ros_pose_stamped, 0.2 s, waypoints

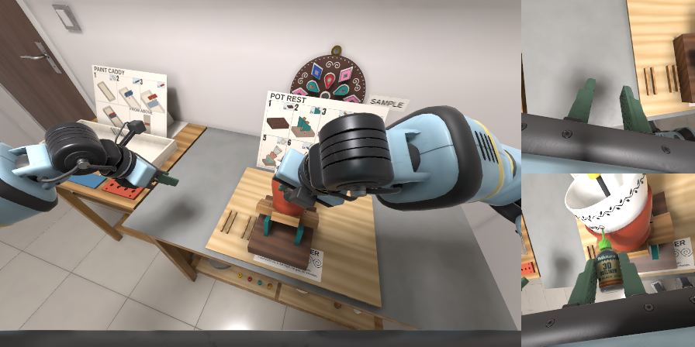R 435 -65 1019, 45 18 -87, -30 -89 -34, 29. L 526 249 955, 43 -32 -85, -59 -81 1, 34. Base. Head 0 47. Camera 178 0 1345, 68 0 -73, 0 -100 0
right_pose: {position: {x: 0.4351, y: -0.0651, z: 1.0191}, orientation: {x: -0.949, y: 0.189, z: -0.211, w: 0.138}}
right_gripper: {position: 0.0288}
left_pose: {position: {x: 0.5260, y: 0.2494, z: 0.9546}, orientation: {x: 0.914, y: -0.297, z: 0.263, w: 0.088}}
left_gripper: {position: 0.0337}
base: {forward: 0.0000, left: 0.0000, turn_left: 0.000}
head: {pan: 0.000, tilt: 0.819}

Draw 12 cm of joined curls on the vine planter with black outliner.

right_pose: {position: {x: 0.4351, y: -0.0661, z: 1.0211}, orientation: {x: -0.949, y: 0.189, z: -0.211, w: 0.139}}
right_gripper: {position: 0.0262}
base: {forward: 0.0000, left: 0.0001, turn_left: 0.000}
